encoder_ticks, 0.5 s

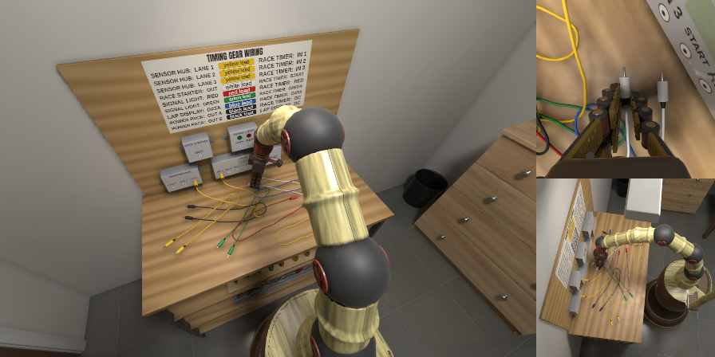R joints 6 22 28 81 13 46 -75, 673 -24 23, 8 16 -98, 86 -51 -1, 13. Torso joints 66. Base. Head -22 48. Camera 50 162 776, 62 -25 -74, -37 -93 0
2119,2294,2368,2973,2200,2568,1197,13,66,0,0,2048,1801,2592

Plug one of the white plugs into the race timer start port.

2119,2276,2360,2979,2194,2579,1206,0,66,0,0,2048,1803,2592
